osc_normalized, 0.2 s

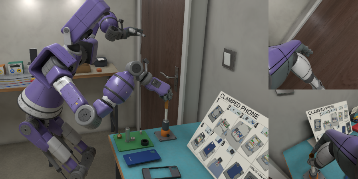R 611 -175 211, 26 51 -82, 87 -49 -3, 5, tips 15 32 125, 16 60 125, 7 44 66, -10 42 58. L 443 297 447, 94 27 -22, 25 -96 -10, 96, tips 15 12 123, 21 -106 124, 4 -106 125, -13 -107 122. Base. Camera 612 -1295 664, -13 93 -35, 99 14 0

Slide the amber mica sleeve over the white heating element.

[0.000, 0.000, -0.007, 0.000, 0.000, 0.000, 1.00, 0.000, 0.000, 0.000, 0.000, 0.000, 0.000, 0.000, 0.000, 0.000, 0.000, 0.000, 0.000, 0.000, 0.000, 0.000, 0.000, 0.000, 0.000, -1.00, 0.000, 0.000, 0.000, 0.000, 0.000, 0.000, 0.000, 0.000, 0.000, 0.000, 0.000, 0.000, 0.000, 0.000, 0.000]
